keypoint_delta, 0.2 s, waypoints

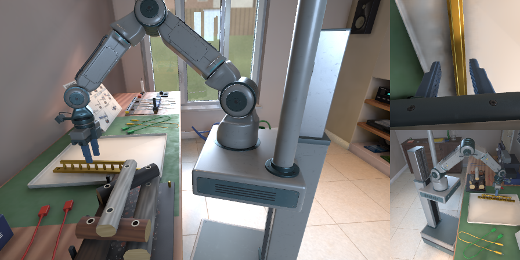R -383 384 641, 0 100 -1, 6 1 100, 40. Base. Camera 461, -1 41 91, 100 2 0

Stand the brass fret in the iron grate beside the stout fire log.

R499519506501500500501500500 B500500500
